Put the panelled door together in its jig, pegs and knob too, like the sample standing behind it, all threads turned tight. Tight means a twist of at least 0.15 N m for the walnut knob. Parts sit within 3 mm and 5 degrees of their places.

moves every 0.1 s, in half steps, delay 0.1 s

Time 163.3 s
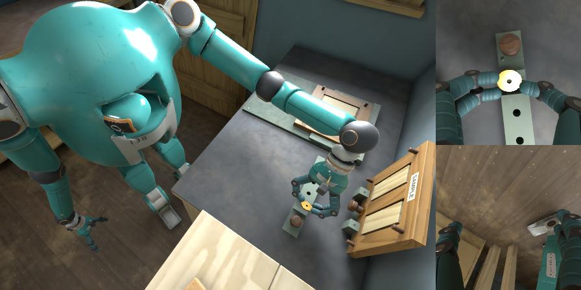C556 R348776302520597487487516598126t500425646i512574647m488574647e358650327 L562642296476590463426508567023t500522630i512481631m488484630e540610380

L524482588514470500500
L527496597514468500500m500503498e513504577
L526496595514468500500e516488586
L526498595516468501500e514480584
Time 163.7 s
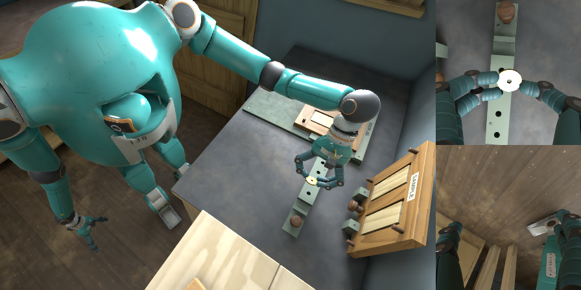C556 R348776302520597487487516598126t500425646i512574647m488574647e358650327 L567636317485593468412502548023t500522630i512481631m488484630e544609399

L526496595516468501500e513470586
L524498594516468501500t500494498e507472580
L526496595514468500500e500476574
L526496595514468500500t500494497m500504498e500464576
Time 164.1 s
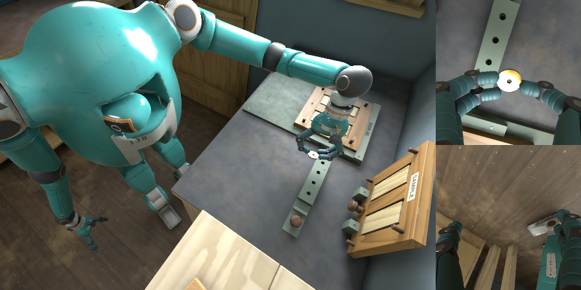C556 R348776302520597487487516598126t500425646i512574647m488574647e358650327 L573635338492597476403498525023t500522630i512481631m488484630e546603417

L526496595516468501500e498460572
L526498595516468501500i500506497
L526496593514468500500
L526496595514468500500
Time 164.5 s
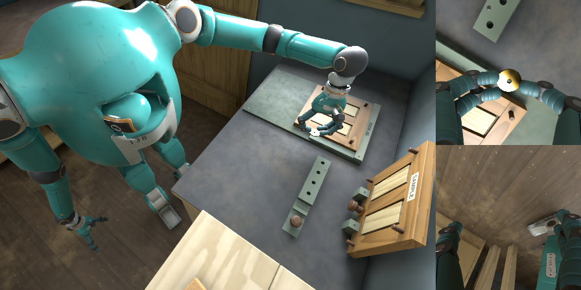C556 R348776302520597487487516598126t500425646i512574647m488574647e358650327 L579634359497599485400497501023t500522630i512481631m488484630e545596431

L526496595516468501500
L526498595516468501500
L527500594514470500500e486452550
L524512588511476500500e483452550
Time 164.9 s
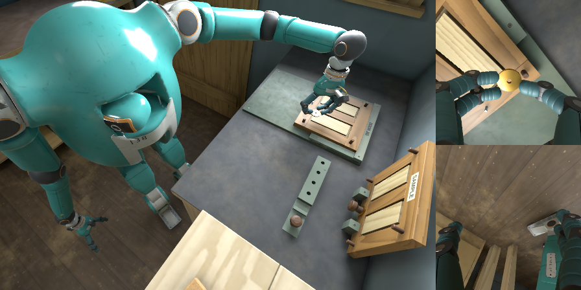C556 R348776302520597487487516598126t500425646i512574647m488574647e358650327 L584634377499600494402498479023t500522630i512481631m488484630e543592440

L521524580508484500500
L518530560
L513522539501498499500
L505514518
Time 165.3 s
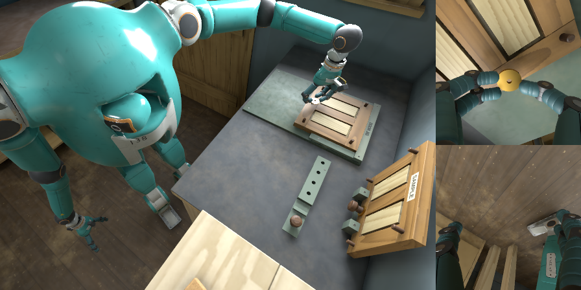C556 R348776302520597487487516598126t500425646i512574647m488574647e358650328 L590639395500600500406500467023t500522630i512481631m488484630e538585450

L500504506
hold
hold
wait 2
L499504499
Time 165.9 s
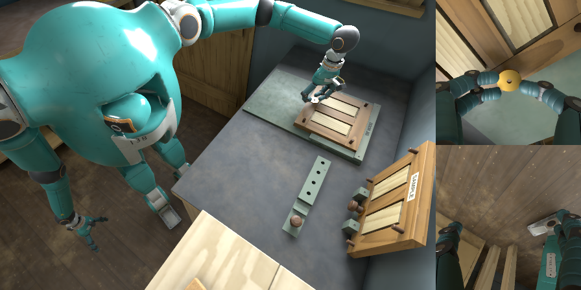C556 R348776302520597487487516598126t500425646i512574647m488574647e358650327 L590640396501600500406501467023t500522630i512481631m488484630e538585450

L499510499
L499512499
L500510500
L500508500
